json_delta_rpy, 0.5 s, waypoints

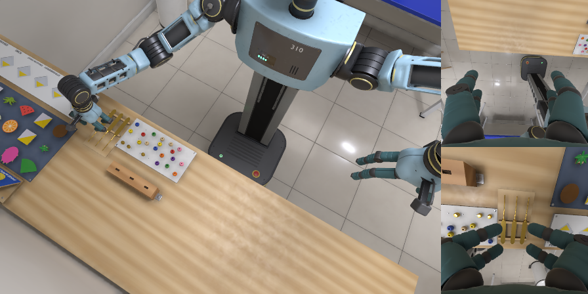R 496 -501 133, 4 -7 -100, 6 -100 7, 33, tips 19 -24 110, 19 25 110, -19 25 110, -19 -25 110. L 404 341 528, 0 0 -100, 0 -100 0, 112, tips 19 66 131, 19 -66 131, -19 -66 131, -19 66 131. Base. Camera 716 68 1078, -36 -12 -93, -47 88 6

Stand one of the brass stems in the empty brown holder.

{"right": {"position": {"x": -18.1, "y": 8.6, "z": -50.0}, "rotation": {"roll": 3.8, "pitch": 2.1, "yaw": -5.4}, "grip": 0.13, "thumb": {"thumb_x": 0.0, "thumb_y": 7.1, "thumb_z": -2.3}, "index": {"index_x": 0.0, "index_y": -9.6, "index_z": -3.7}, "middle": {"middle_x": 0.0, "middle_y": -9.6, "middle_z": -3.7}, "ring": {"ring_x": 0.0, "ring_y": 9.6, "ring_z": -3.6}}, "left": {"position": {"x": 0.1, "y": -0.6, "z": 0.1}}, "base": {"forward": -0.1, "left": 0.0, "turn_left": 0.0}}
